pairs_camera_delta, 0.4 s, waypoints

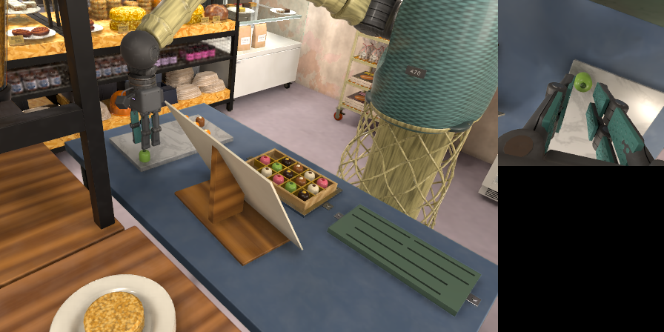R -271 -75 996, -8 84 54, -71 -43 56, 28. Camera 586, 10 -84 -54

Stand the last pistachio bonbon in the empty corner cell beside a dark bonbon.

position x=-8 y=+11 z=+1 rotation rx=-0.2 ry=-0.3 rz=+0.5
